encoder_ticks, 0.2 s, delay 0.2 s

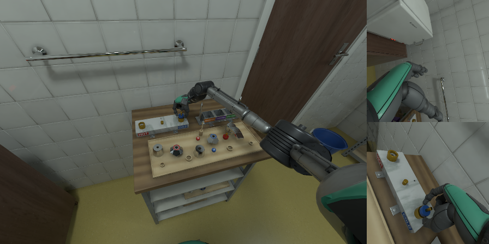R joints 60 29 -50 61 62 -55 -15, 662 -178 69, 1 0 -100, 84 55 1, 16, tips 7 26 124, 25 68 125, 7 45 70, -10 42 62, -22 41 56. L joints -15 16 95 141 97 -79 94, 246 471 440, 85 -50 17, -53 -75 41, 96, tips 15 12 123, 21 -106 124, 4 -106 125, -13 -107 122, -28 -104 102. Torso joints 271. Base. Head -16 38. Camera 125 -24 549, 69 -22 -69, -27 -96 3
2730,2376,1483,2747,2755,1419,1877,16,7,26,124,25,68,125,7,45,70,-10,42,62,-22,41,56,1880,2234,3126,3653,3148,1152,3112,96,15,12,123,21,-106,124,4,-106,125,-13,-107,122,-28,-104,102,271,0,0,2048,1867,2483

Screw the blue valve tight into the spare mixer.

2730,2376,1483,2746,2755,1420,1876,0,10,44,122,25,49,121,7,45,69,-10,42,62,-21,41,56,1880,2234,3126,3653,3148,1152,3113,96,15,12,123,21,-106,124,4,-106,125,-13,-107,122,-28,-104,102,271,0,0,2048,1868,2482
